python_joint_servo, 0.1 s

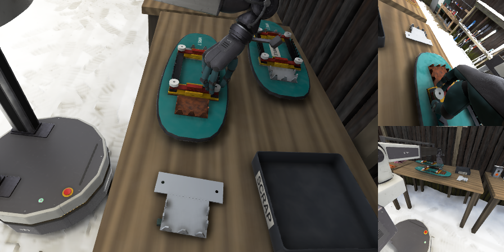R joints 2 85 315 -25 -112 134, 765 -108 921, 0 0 -100, -77 -64 0, 32, tips 15 24 122, 24 71 123, 6 70 123, -9 32 78, -18 32 70. Torso joints 693. Base. Camera 684 -661 1338, 3 68 -73, 99 7 10
arm.servo_j([0.034, 1.481, 0.315, -0.445, -1.956, 2.339])
arm.gripper.move(0.032)
arm.move_thumb(0.015, 0.024, 0.122)
arm.move_index(0.024, 0.071, 0.123)
arm.move_middle(0.006, 0.070, 0.123)
arm.move_ring(-0.009, 0.032, 0.078)
arm.move_little(-0.018, 0.032, 0.070)
torso.move(0.693)
base.move(0.000, 0.000, 0.000)

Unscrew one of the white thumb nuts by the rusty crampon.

arm.servo_j([0.033, 1.479, 0.315, -0.445, -1.954, 2.341])
arm.gripper.move(0.029)
arm.move_thumb(0.015, 0.026, 0.122)
arm.move_index(0.024, 0.068, 0.123)
arm.move_middle(0.006, 0.068, 0.123)
base.move(0.000, 0.000, -0.001)
